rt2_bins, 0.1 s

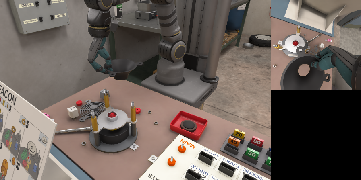R 455 -3 188, -43 31 -85, 68 -50 -53, 0, tips 13 36 104, 20 43 105, 5 43 104. Base. Camera 852 441 470, -65 -55 -52, -64 77 -2

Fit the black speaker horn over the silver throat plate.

0 140 133 131 127 128 113 255 128 128 128 128 128 128 128 128 128 128 128 128
